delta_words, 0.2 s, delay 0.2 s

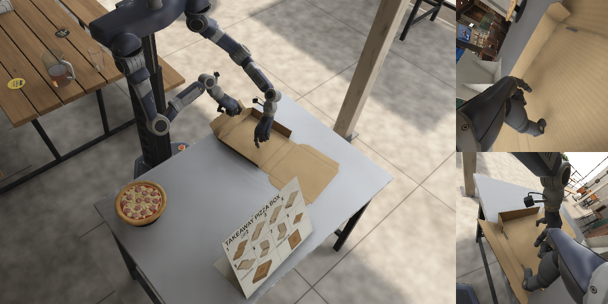R 59 1425 1366, -1 100 0, 98 1 -18, 33, tips 15 13 109, 15 80 110, 6 43 74, -10 40 66, -22 39 60. L 239 1516 1270, 26 94 -22, 65 0 76, 47, tips 21 -6 121, 16 -93 124, 6 -44 74, -10 -40 66, -21 -39 60. Base. Camera 2389, 3 79 62, 100 -4 0

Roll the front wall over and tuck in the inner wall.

R left 35 up 16 near 5 ccw 15 tipright 3 open 5t500497505i500503505m500500500l500500500 L right 7 up 34 away 14 tipaway 1 open 9t497509504i499498501m500500500r500500500l500500500 B500500500
